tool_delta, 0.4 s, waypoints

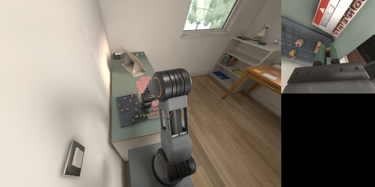R 42 662 423, -1 100 0, 80 1 -59, 14. Base. Head -11 46. Camera 746, 0 72 70, 100 0 0

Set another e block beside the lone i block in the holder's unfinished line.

R544521500499500403495 B500500500 E500500
